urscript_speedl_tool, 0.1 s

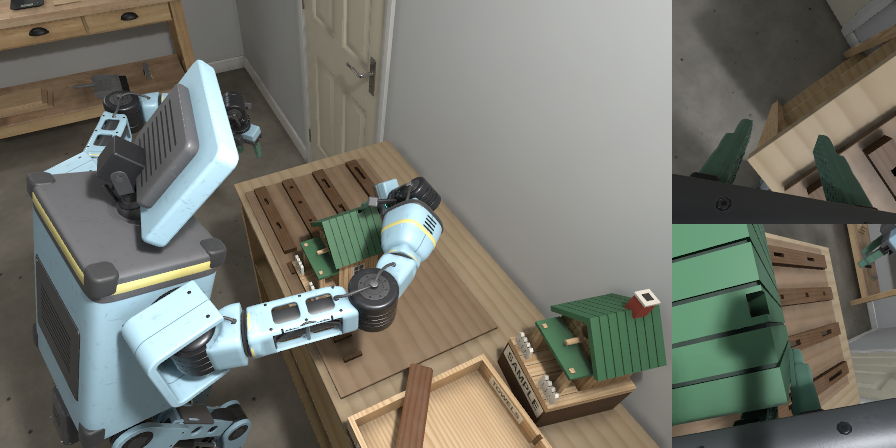R 85 879 881, -54 68 50, -29 -71 65, 12. L -296 979 1255, 7 98 20, 91 1 -40, 59. Base. Camera 1923, 0 73 68, 100 0 0

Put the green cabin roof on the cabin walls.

speedl(in_tool([-0.002, -0.018, 0.011, 0.05, 0.01, 0.02]), a=5) # right
rq_move(254) # right
speedl(in_tool([0.000, 0.000, 0.000, 0.00, 0.00, 0.00]), a=5) # left
rq_move(118) # left
set_base([0.000, 0.000, 0.00])
